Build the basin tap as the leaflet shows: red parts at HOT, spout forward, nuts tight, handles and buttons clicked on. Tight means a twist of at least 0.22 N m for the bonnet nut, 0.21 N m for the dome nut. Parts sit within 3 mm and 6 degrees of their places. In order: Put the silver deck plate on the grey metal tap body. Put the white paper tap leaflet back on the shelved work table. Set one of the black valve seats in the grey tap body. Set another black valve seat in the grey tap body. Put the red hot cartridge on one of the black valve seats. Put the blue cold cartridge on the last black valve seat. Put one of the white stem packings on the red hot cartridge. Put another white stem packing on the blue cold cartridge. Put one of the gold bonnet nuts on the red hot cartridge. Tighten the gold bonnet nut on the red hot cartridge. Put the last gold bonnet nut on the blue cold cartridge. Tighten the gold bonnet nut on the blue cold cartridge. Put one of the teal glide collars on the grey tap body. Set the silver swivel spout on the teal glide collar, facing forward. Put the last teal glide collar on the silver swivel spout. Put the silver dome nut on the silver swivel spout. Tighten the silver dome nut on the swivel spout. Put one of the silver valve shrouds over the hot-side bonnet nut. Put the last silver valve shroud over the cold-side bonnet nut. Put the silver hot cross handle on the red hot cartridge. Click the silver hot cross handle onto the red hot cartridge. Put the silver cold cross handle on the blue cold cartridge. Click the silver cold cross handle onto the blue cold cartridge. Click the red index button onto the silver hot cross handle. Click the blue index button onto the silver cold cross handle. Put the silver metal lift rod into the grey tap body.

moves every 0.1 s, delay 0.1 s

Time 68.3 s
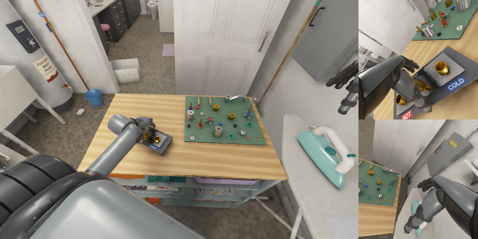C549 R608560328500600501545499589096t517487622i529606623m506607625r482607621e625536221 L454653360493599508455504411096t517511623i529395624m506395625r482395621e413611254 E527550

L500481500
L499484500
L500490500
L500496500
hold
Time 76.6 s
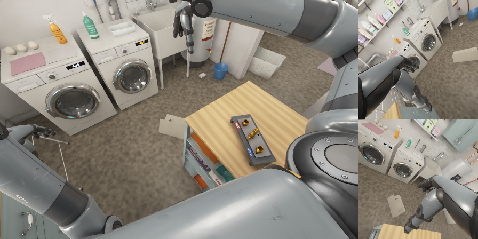C555 R503559378500600501465499594096t517487622i529606623m506607625r482607621e593535318 L395600293496600500535501406096t517511622i529395624m506395625r482395621e451618240 E480555

B500500566
B500500563
B500500559
B500500555
B500500551
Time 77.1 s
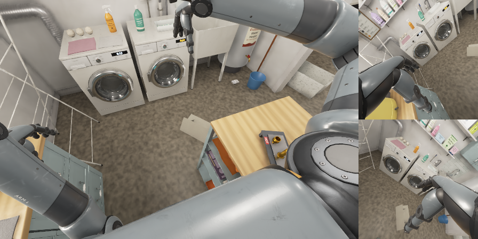C555 R503559378500600501465499594096t517487622i529606623m506607625r482607621e593535318 L395600293496600500535501406096t517511622i529395624m506395625r482395621e451618240 E480555

R501500500 B500500547
B500500543
B500500538
B500500533
L501500501 B500500528
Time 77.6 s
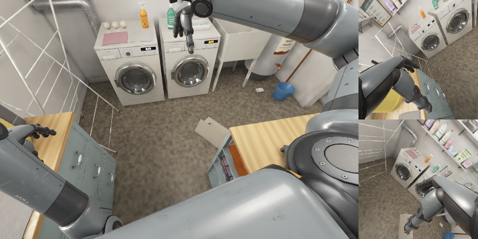C555 R503559379500600501465499594096t517487622i529606623m506607625r482607621e591535320 L395600294496600500535501406096t517511622i529395624m506395625r482395621e451618239 E480555

B500500524
R501500500 B500500519
B500500514
R502499499 L501499500 B500500509
hold
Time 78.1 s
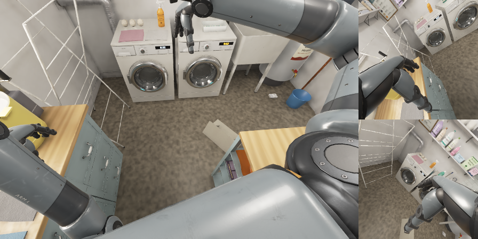C555 R503559379500600501465499594096t517487622i529606623m506607625r482607621e593535318 L396600294496600500535501406096t517511622i529395624m506395625r482395621e451618240 E480555

R501500500 B502500500
L500500500 B506500499
B511500498
B516500497
B521500496
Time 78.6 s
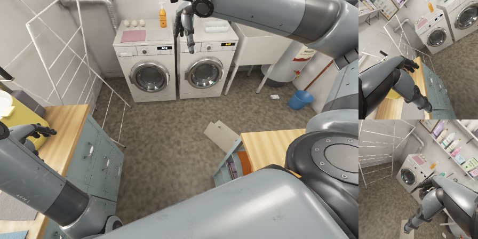C554 R503558379500600501465499594096t517487622i529606623m506607625r482607621e593535319 L395600294496600500535502406096t517511622i529395624m506395625r482395621e450618241 E480555

B525500495
B530500494
B535500493
B539500493
B543500493
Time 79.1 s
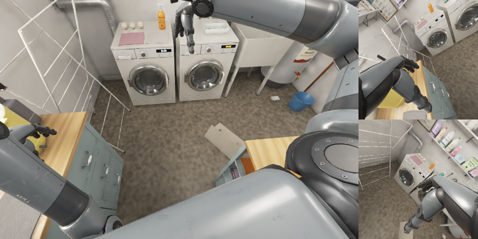C554 R503558379500600501465499594096t517487622i529606623m506607625r482607621e593535319 L395600294496600500535502406096t517511622i529395624m506395625r482395621e450618241 E480555

B547500492
B551500491
B554499491
B557499491
B561499491
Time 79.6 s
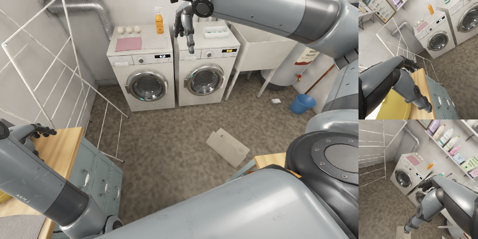C554 R503559379500600501465499594096t517487622i529606623m506607625r482607621e593535318 L396600294496600500535502406096t517511622i529395624m506395625r482395621e451618240 E480555

B563500492
B566499490
B567499489
B569499488
B571499491
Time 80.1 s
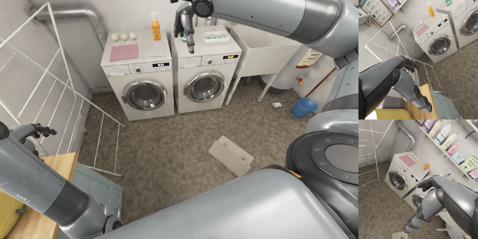C554 R503559379500600501465499594096t517487622i529606623m506607625r482607621e593535318 L396600294496600500535501406096t517511622i529395624m506395625r482395621e451618240 E480555

B572499489
B572499489
B573499489
B573499489
B572499489
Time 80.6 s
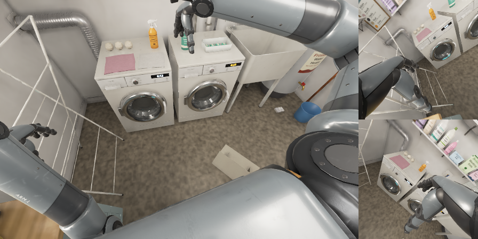C554 R503559379500600501465499594096t517487622i529606623m506607625r482607621e593535318 L396600294496600500535501406096t517511622i529395624m506395625r482395621e451618240 E480555

B572499489
B572499490
B571500490
B569500490
B567499488
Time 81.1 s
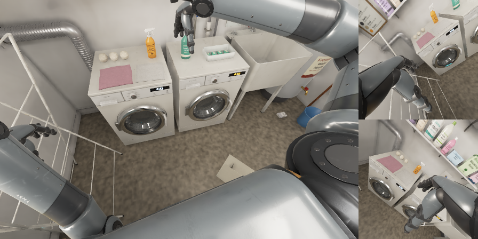C555 R503559379500600501465499594096t517487622i529606623m506607625r482607621e593535318 L396600294496600500535501406096t517511622i529395624m506395625r482395621e451618240 E480555

B565499487
B562499490
B560500493
B556500492
B553500492
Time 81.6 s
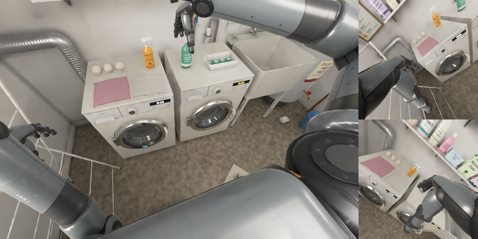C555 R503559379500600501465499594096t517487622i529606623m506607625r482607621e592535321 L396600294496600500535501406096t517511622i529395624m506395625r482395621e449618243 E480555

B549500491
B546500492
B541500492
B537500493
B533500494
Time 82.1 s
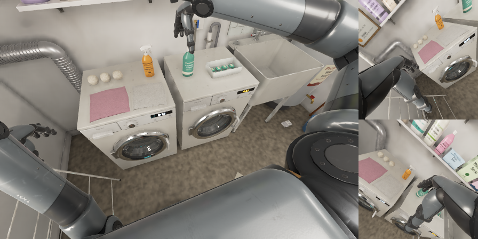C555 R503559379500600500465499594096t517487622i529606623m506607625r482607621e593535319 L396600294496600500535501406096t517511622i529395624m506395625r482395621e450618242 E480555

B529500495
B523500496
B519500497
B514500498
B509500498
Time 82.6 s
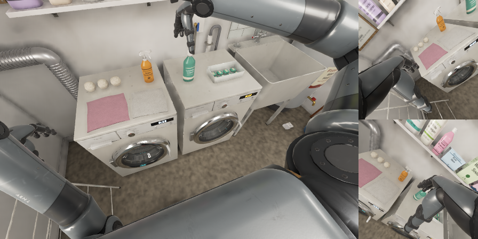C555 R503559378500600500465500594096t517487622i529606623m506607625r482607621e593535318 L396600294496600500535501406096t517511622i529395624m506395625r482395621e451618239 E480555

hold
B501500497
B500500492
B500500483
B500500475
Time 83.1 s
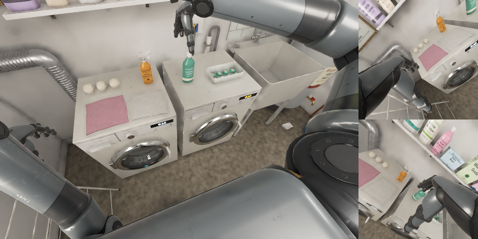C554 R503559379500600501465499594096t517487622i529606623m506607625r482607621e593535318 L396600294496600500535501406096t517511622i529395624m506395625r482395621e451618240 E480555

R502500501 L501500502 B500500467
B500500460
L502499500 B500500453
B500500447
R501500499 B500500441
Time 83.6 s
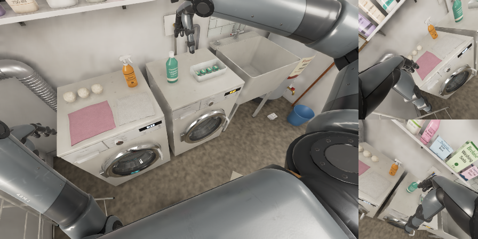C555 R504559379500600501465499594096t517487622i529606623m506607625r482607621e593535318 L396600294496600500535501406096t517511622i529395624m506395625r482395621e451618240 E480555

L500500500500501500500 B500500436
R501500500 B500500432
B500500427
B500500423
L501500500 B500500420
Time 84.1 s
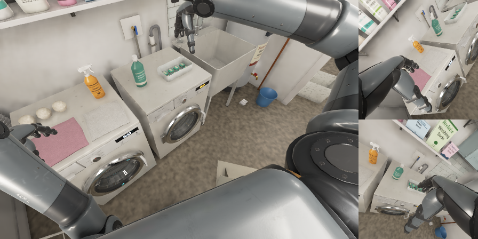C555 R504559378500600501465499594096t517487622i529606623m506607625r482607621e594535318 L396600294496600500534501406096t517511622i529395624m506395625r482395621e451618240 E480555

B500500418
B500500415
R501500500 B500500415
B500500415
B500500415
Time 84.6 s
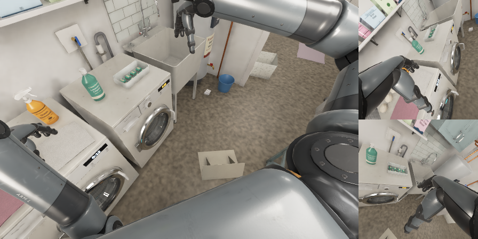C555 R504559379500600501465499594096t517487622i529606623m506607625r482607621e593535318 L396600294496600500534501406096t517511622i529395624m506395625r482395621e451618240 E480555

B500500416
B500500418
B500500421
B500500425
B500500430
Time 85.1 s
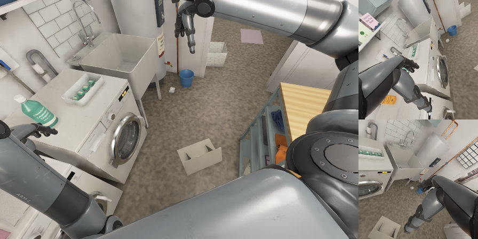C555 R504559379500600501465499594096t517487622i529606623m506607625r482607621e593535318 L396600294496600500534501406096t517511622i529395624m506395625r482395621e451618240 E480555

R499499499 B500500435
B500500440
B500500445
L499500499 B500500452
R499500500 B500500459
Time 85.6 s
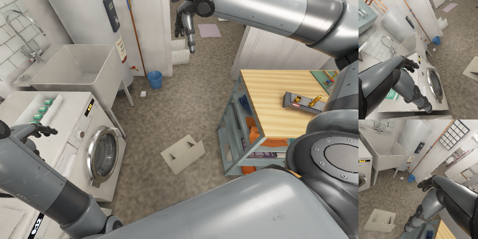C555 R504559379500600501465499594096t517487622i529606623m506607625r482607621e593535318 L396600294496600500534501406096t517511622i529395624m506395625r482395621e451618240 E480555

B500500466
R498500499 B500500473
L499500499 B500500481
B500500488
R498500500 L499500499500499500500
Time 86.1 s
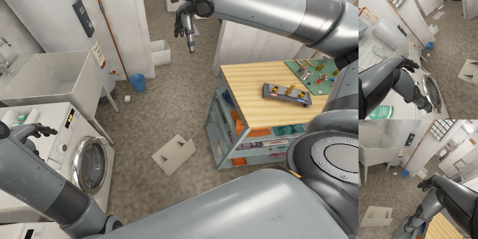C555 R504559378500600501465499594096t517487622i529606623m506607625r482607621e593535318 L396600294496600500534501406096t517511622i529395624m506395625r482395621e450618240 E480555

hold
hold
hold
hold
hold
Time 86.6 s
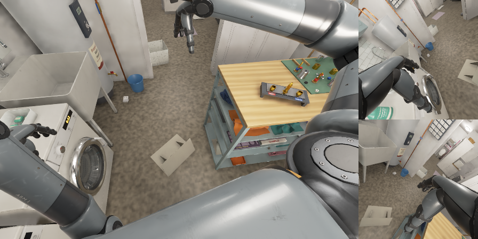C555 R503559379500600501465499594096t517487622i529606623m506607625r482607621e593535318 L396600294496600500535501406096t517511622i529395624m506395625r482395621e451618240 E480555

hold
L499499501
L497497502501500501500e493501498
L494495504502500502500e486502494
L492493506503500502500e480502492
L491490508504500503500e475502491
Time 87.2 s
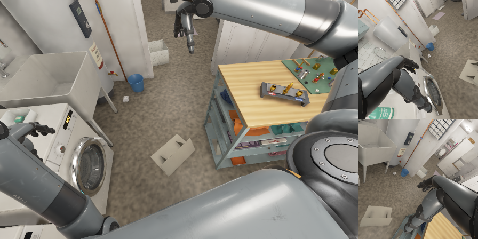C555 R503559379500600501465499594096t517487622i529606623m506607625r482607621e593535318 L394599295494600501535503406096t517511622i529395624m506395625r482395621e448618239 E480555

L490488510504500503500e469501489
L490486511505500503500e463499487
L490484512505500503500e459496485
L491484512504501502500e456492483
L494485512503502501500e454488481
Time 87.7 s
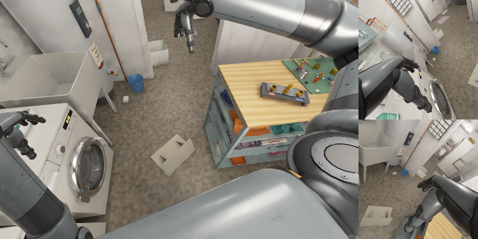C555 R503559379500600501465499594096t517487622i529606623m506607625r482607621e593535318 L389592301489599509534512407096t517511622i529395624m506395625r482395621e430618233 E480555

L496486511503502500500e454484479
L498486510e453480479
L500488509501501499500e455475479
L502490507500501498500e458471479
L503493505498501497500e462468480
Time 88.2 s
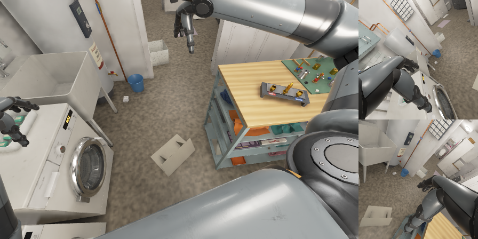C555 R503559379500600501465499594096t517487622i529606623m506607625r482607621e593535318 L388585308488599512530515406096t517511622i529395624m506395625r482395621e404608222 E480555

L504495503497500496500e466466482
L504497501497499496500e470466483
L503498500496498496500e474467485
L503499499496498496500e480469488
L503499499497498496500e485473490
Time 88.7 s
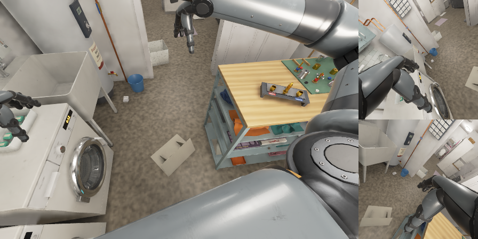C555 R503559379500600501465499594096t517487622i529606623m506607625r482607621e593535318 L390582309495600506532507405096t517511622i529395624m506395625r482395621e386590213 E480555

L502499498497498497500e488477492
L501499498497498498500e491481494
L501499499e494487496
L501500499499499499500e497494498
Le499498499
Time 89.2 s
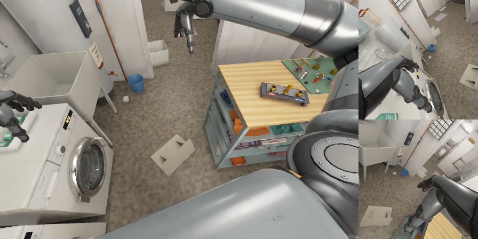C555 R503559379500600501465499594096t517487622i529606623m506607625r482607621e593535318 L392583309499600500535501406096t517511622i529395624m506395625r482395621e380578209 E480555

hold
hold
hold
R499500501
R497500504501499500500
R494500510502497500500e492507507
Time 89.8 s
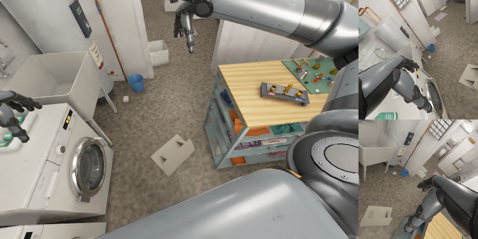C555 R503559379500600501465499594096t517487622i529606623m506607625r482607621e593535318 L392583308500600500535500406096t517511622i529395624m506395625r482395621e380578209 E480555

R490502516502495500500e488514511
R487504522503493500500e484522514
R485508527503492500500e481526515
R484514530503492500500e476531515 Le500500501
R485520533503492500500e472536514
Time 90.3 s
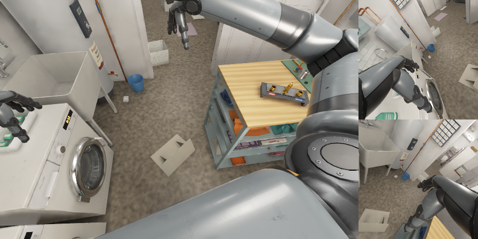C554 R497560388500600505456496590096t517487622i529606623m506607625r482607621e585543324 L392583308500600500535500406096t517511622i529395624m506395625r482395621e380578209 E480555

R487529534502492499500e469541511
R490541533501493499500e467545507
R492552530499494498500e466547501
R495563524497495496500e465547496
R497573516495495495500e464547491
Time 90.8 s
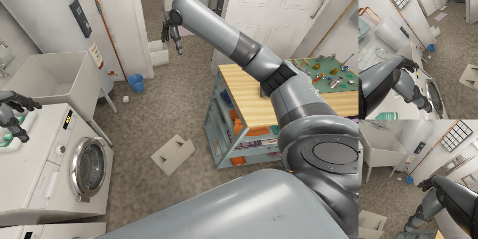C555 R491579406501600505444496583096t517487622i529606623m506607625r482607621e568566329 L392583308500600500535500406096t517511622i529395624m506395625r482395621e380578209 E480555

R498580507494494495500e466545486
R499582498493494494500e468540483
R499580489492494494500e471534482
R498573483491494494500e475528481
R498563480492495495500e479523483
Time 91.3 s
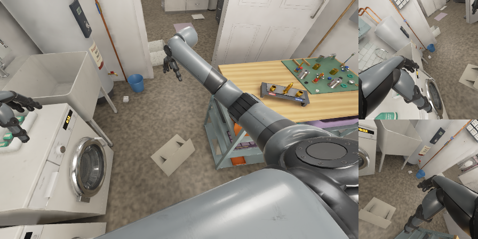C555 R490621408511599492435513575096t517487622i529606623m506607625r482607621e550588322 L392583308500600500535500406096t517511622i529395624m506395625r482395621e380578209 E480555

R498550480494496496500e484518485
R499536484496496497500e489512488
R500520490497498498500e493507493
R500507496
R500501499500500500500
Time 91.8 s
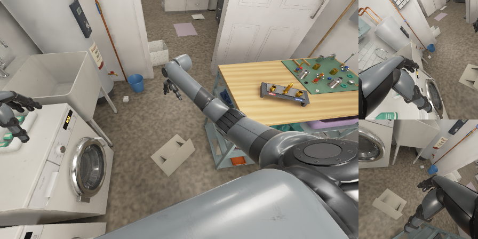C555 R490645398519597482431526568096t517487622i529606623m506607625r482607621e542596315 L392583308500600500535500406096t517511622i529395624m506395625r482395621e380578209 E480555

hold
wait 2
L500500500
R500501500 L500502500
R500504500e500504500 L500504500e500505499
R500508500e500508500 L500508500e500509500
